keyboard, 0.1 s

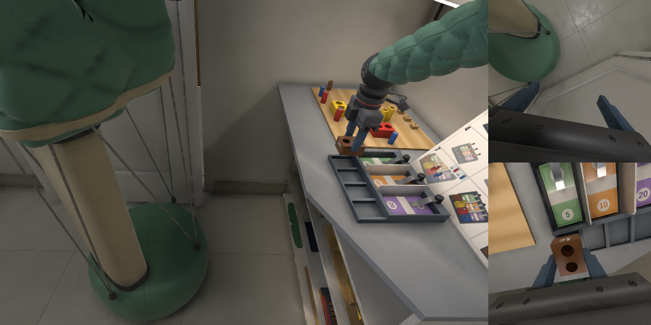R 343 434 620, 0 100 1, 3 1 -100, 49. L -625 650 909, 0 100 0, -77 0 63, 110. Base. Camera 1306, 5 65 75, 100 -7 0

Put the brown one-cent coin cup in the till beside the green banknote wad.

R> x10
